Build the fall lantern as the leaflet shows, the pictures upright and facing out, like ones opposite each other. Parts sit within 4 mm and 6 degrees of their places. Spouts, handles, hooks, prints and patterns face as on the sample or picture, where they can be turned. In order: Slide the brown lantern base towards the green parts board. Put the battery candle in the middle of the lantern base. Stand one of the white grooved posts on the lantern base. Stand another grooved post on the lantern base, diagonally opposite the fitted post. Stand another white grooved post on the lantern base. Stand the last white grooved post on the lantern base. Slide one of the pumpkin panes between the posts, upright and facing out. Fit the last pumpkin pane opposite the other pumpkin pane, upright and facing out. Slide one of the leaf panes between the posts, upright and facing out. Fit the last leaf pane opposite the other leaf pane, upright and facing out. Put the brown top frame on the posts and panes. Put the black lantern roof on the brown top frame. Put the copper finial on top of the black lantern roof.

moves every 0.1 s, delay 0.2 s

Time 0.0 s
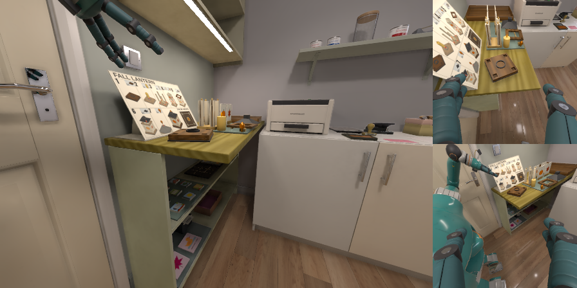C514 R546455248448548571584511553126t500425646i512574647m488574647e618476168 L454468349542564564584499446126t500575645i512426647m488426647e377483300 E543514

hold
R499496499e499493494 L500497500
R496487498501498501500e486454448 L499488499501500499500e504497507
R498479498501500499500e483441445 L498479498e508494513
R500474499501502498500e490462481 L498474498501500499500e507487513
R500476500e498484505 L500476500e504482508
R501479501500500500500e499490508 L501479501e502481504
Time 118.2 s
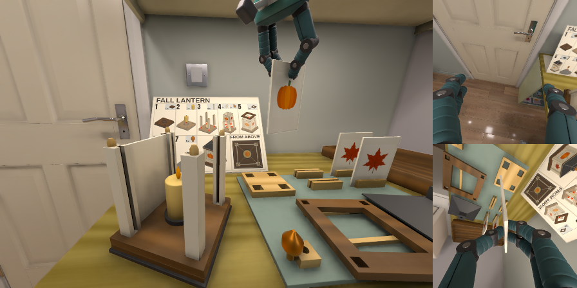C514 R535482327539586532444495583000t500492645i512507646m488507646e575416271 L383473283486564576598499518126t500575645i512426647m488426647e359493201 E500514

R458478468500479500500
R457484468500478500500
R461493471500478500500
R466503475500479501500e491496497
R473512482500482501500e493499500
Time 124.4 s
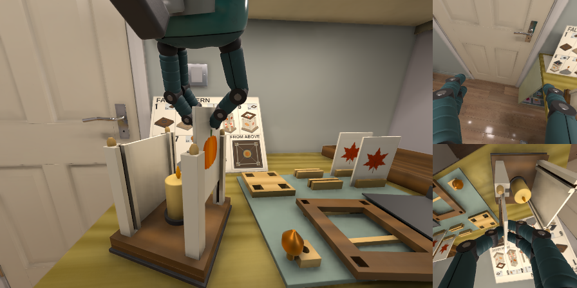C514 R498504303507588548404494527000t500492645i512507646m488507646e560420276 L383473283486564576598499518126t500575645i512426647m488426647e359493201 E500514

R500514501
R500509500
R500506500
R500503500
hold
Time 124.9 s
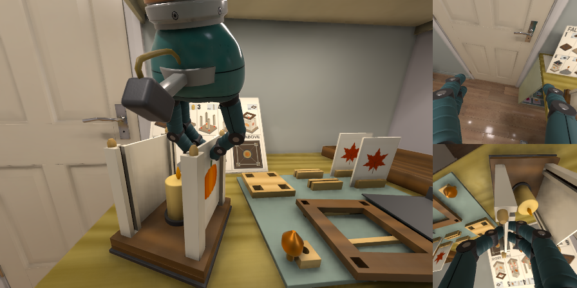C514 R498517303507587548404493527000t500492645i512507646m488507646e556425279 L383473283486564576598499518126t500575645i512426647m488426647e359493201 E500514

R500501500
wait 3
Rt500510496i500492497m500492497
R500500501t500499500i500499500m500499500
Rt500498500i500501500m500501500
Rt500497500i500503500m500503500
Rt500497500i500504500m500504500
Rt500492500i500509500m500509500
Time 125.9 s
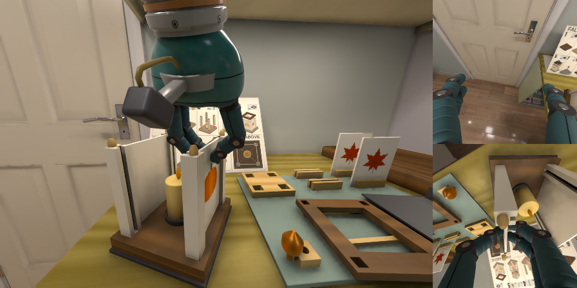C514 R498517302507587548404493527000t500490645i512508647m488508647e556425280 L383473283486564576598499518126t500575645i512426647m488426647e359493201 E500514

Rt500487500i500514500m500514500
hold
hold
Rt500497500
hold
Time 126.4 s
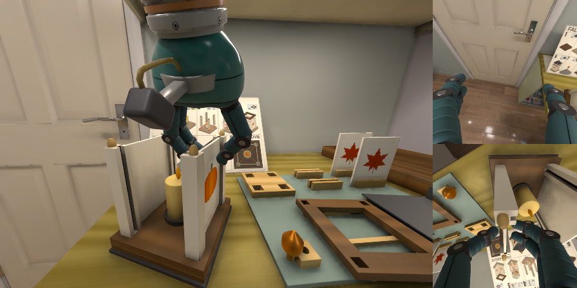C514 R498517303507587548404493527025t500478645i512520647m488520647e556425280 L383473283486564576598499518126t500575645i512426647m488426647e359493201 E500514

hold
R500497500
R500491499
R501483500
R503476501499501500500
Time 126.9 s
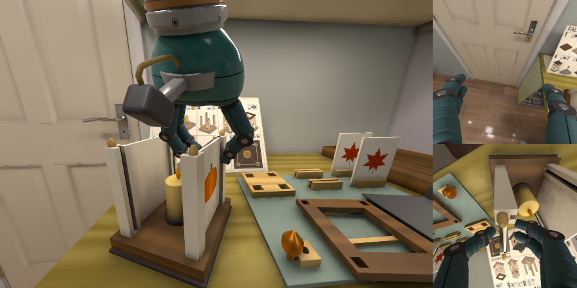C514 R498517303507587548404493527031t500475645i512524647m488524647e556425279 L383473283486564576598499518126t500575645i512426647m488426647e359493201 E500514

R511472504498504501500
R522471510497509502500
R535475516497513502500
R543481521496516501500e536494490
R549487524496517501500
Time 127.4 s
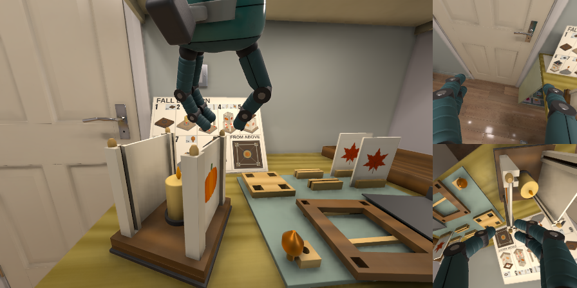C514 R505503306510589545407492536031t500475645i512524647m488524647e565420275 L383473283486564576598499518126t500575645i512426647m488426647e359493201 E500514

R552490526496517501500
R553494527497517500500
R553496528497517500500
R553497528498517499500e523506494
R553498527498517499500e518505494
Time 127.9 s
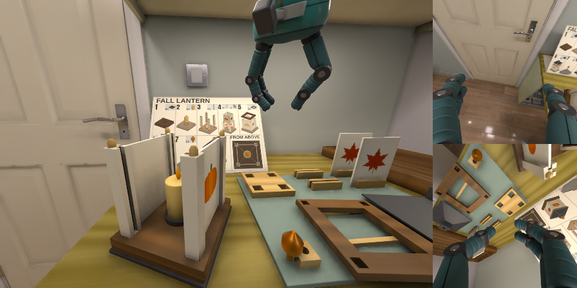C514 R533497318521592534423494563031t500475645i512524647m488524647e584421271 L383474283486564576598499518126t500575645i512426647m488426647e359493201 E500514

R553498527499517499500
R553499528499517498500
R553500528499517498500
R552502528500517497500
R552503528501517497500e501508505
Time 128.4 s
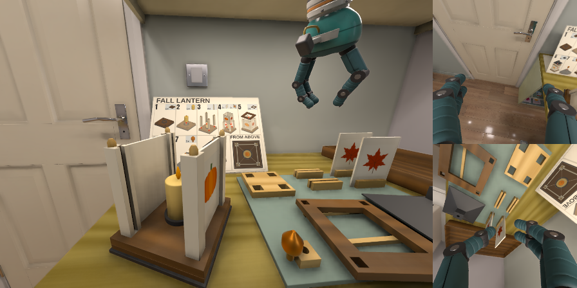C514 R563496333532592522447498585031t500475645i512524647m488524647e595425268 L383473283486564576598499518126t500575645i512426647m488426647e359493201 E500514

R552506528501518496500
R550510527501519496500
R548518526501519495500
R541522523502517495500
R528525517502512496500
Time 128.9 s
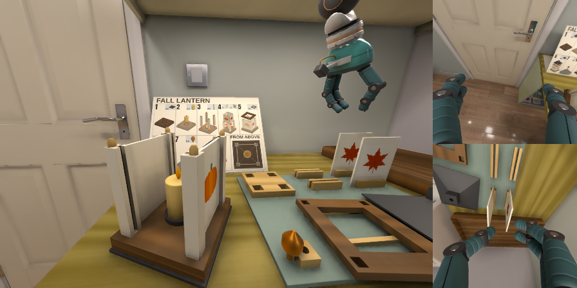C514 R592500347543590509479500598031t500475645i512524647m488524647e595432273 L383473283486564576598499518126t500575645i512426647m488426647e359493201 E500514

R516522510502507497500
R507517504
R501510501
R499506500
hold
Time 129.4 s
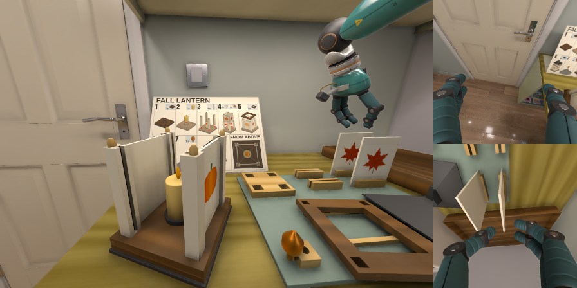C514 R603511352549587503495499600031t500475645i512524647m488524647e592442280 L383473283486564576598499518126t500575645i512426647m488426647e359493201 E500514

R500501500
hold
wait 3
R499505499t500504500i500495500m500495500
R498510497501499499500
R499515497502498499500t500504500i500495500m500495500
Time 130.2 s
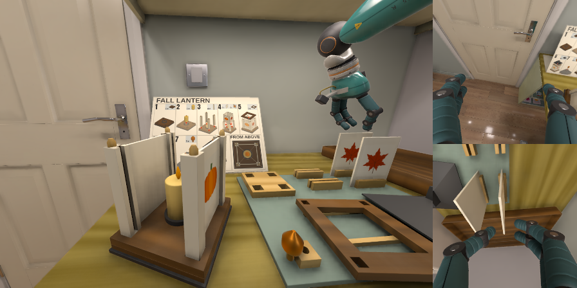C514 R603512352549587504494499600031t500476645i512524647m488524647e592443280 L383473283486564576598499518126t500575645i512426647m488426647e359493201 E500514

R500517498t500504500i500495500m500495500
R500516499t500504500i500495500m500495500
R499513500t500504500i500495500m500495500
R499507501t500504500i500495500m500495500
Rt500504500i500495500m500495500
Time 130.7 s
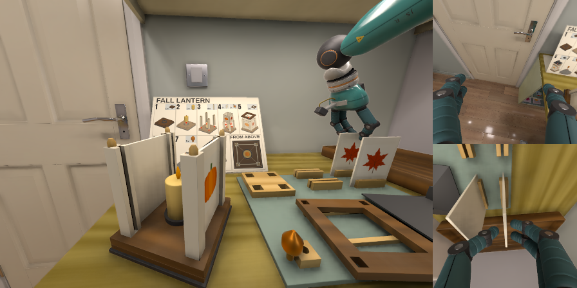C514 R603520351550587506493497600017t500482645i512516647m488516647e593445280 L383473283486564576598499518126t500575645i512426647m488426647e359493201 E500514

Rt500504500i500495500m500495500
Rt500504500i500495500m500495500
Rt500504501i500495500m500494500
Rt500504501i500495500m500494500
Rt500504500i500495500
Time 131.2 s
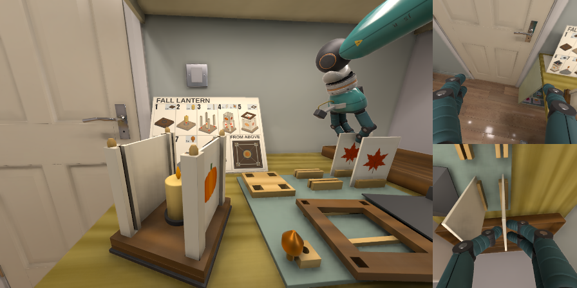C514 R602522351550587506492497600005t500488645i512510647m488509647e593446280 L383473283486564576598499518126t500575645i512426647m488426647e359493201 E500514

Rt500504498i500497498m500496498
Rt500512493i500491495m500491495
Rt500519489i500486492m500485492
Rt500520489i500485493m500484492
Ri500485493
R500497500m500484492
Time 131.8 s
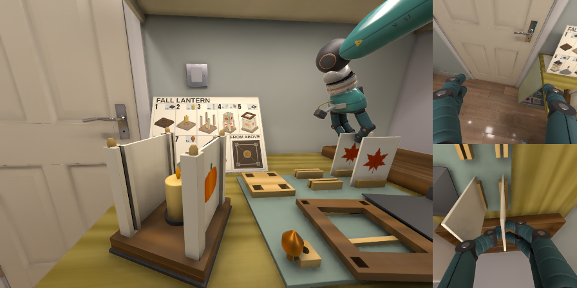C514 R602522351550587506492497600000t500491645i512507646m488506646e593446280 L383473283486564576598499518126t500575645i512426647m488426647e359493201 E500514

R500492500
R500487499
R499481499
R497477500500501500500
R489476499500505500500e489489501
R478477498500510500500e479490506
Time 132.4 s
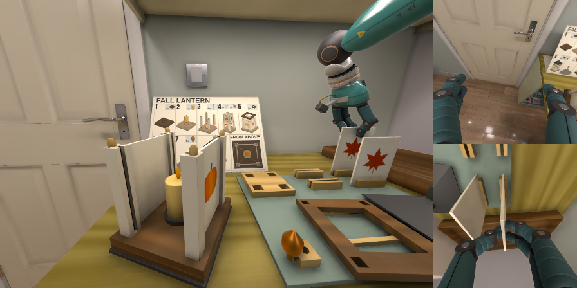C514 R602516351550587506492497600000t500491645i512506646m488506646e594444279 L383473283486564576598499518126t500575645i512426647m488426647e359493201 E500514

R461481498499517500500
R448486496499524500500
R443490492500528500500
R446491487500529500500
R455491477500530500500
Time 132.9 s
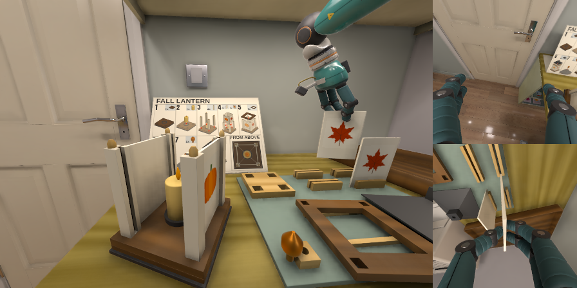C514 R587506350550587493518497598000t500491645i512506646m488506646e580442284 L383474283486564576598499518126t500575645i512426647m488426647e359493201 E500514

R463490467500532500500
R471487458500533500500
R478487451499532500500e520477488
R484486446499532500500e530472482
R488486443500532500500
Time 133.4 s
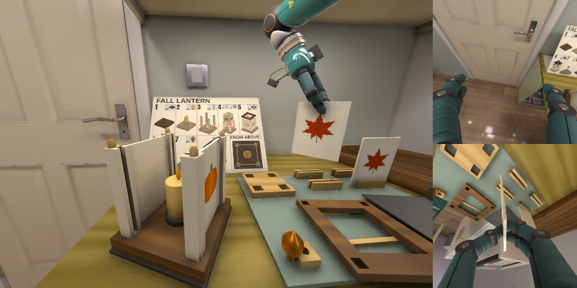C514 R563500336539587468569496573000t500491645i512506646m488506646e569441286 L383474283486564576598499518126t500575645i512426647m488426647e359493201 E500514

R490486445500533500500
R489484448500533500500
R485485457499533500500e527481475
R481484466499533501500e521482477
R477484475500533501500
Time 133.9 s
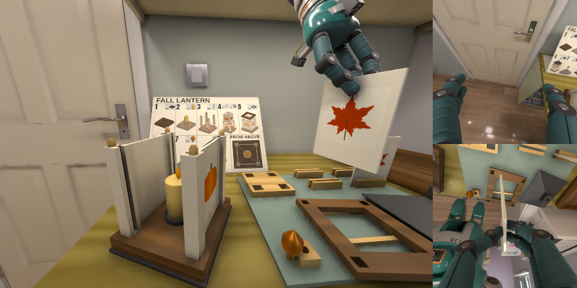C514 R554492307515587452598495521000t500491645i512506646m488506646e587427274 L383473283486564576598499518126t500575645i512426647m488426647e359493201 E500514

R476485482499533500500
R473482491500533500500
R470483497500533500500
R467483503499533500500e497487490
R465482508499533500500e492485491
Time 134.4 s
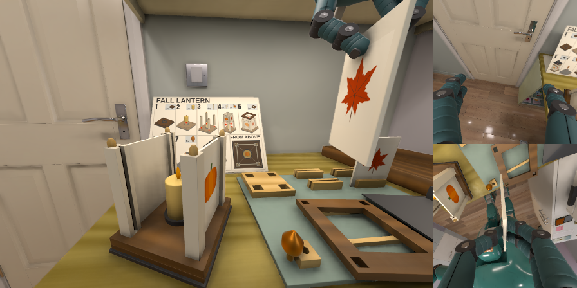C514 R540483295485587453592495461000t500491645i512506646m488506646e594420264 L383473283486564576598499518126t500575645i512426647m488426647e359493201 E500514

R462482513500533500500e488486494
R461483517500533500500
R460483520500532500500e487492499
R459484521500532500500e485492500
R459488522500533500500e482492501
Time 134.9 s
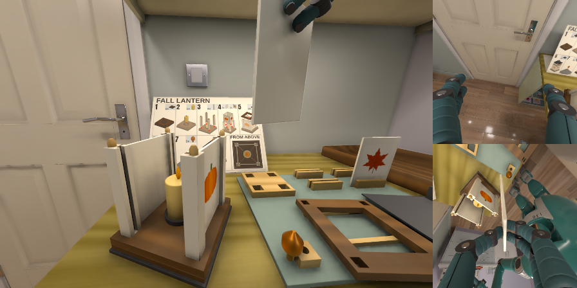C514 R520474301461587470552494415000t500491645i512506646m488506646e589412260 L383473283486564576598499518126t500575645i512426647m488426647e359493201 E500514

R459490521500533501500e478490500
R462498520499531501500e476491501
R466503518500528500500e476493502
R473511514500521500500e481497503
R482520510500514500500e486501505
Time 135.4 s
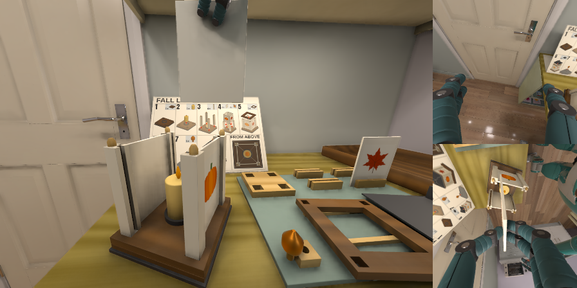C514 R498469314450587497495493400000t500491645i512506646m488506646e578408261 L383473283486564576598499518126t500575645i512426647m488426647e359493201 E500514

R492518505500508500500e492500502
R498513501e497500501
R500509500
R500504500
hold
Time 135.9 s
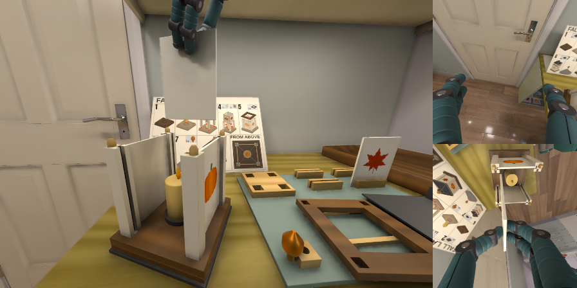C514 R490475319452587508472493404000t500491645i512506646m488506646e571408263 L383473283486564576598499518126t500575645i512426647m488426647e359493201 E500514

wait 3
R500500500
hold
hold
R500502502
R501505505501500500500
R501507506
R501508505
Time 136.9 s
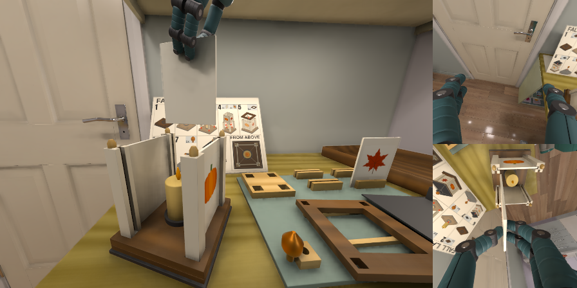C514 R490478319451587508472493404000t500491645i512506646m488506646e571408264 L383474283486564576598499518126t500575645i512426647m488426647e359493201 E500514

R501507503
R501506501
R500504500
R500503500
hold
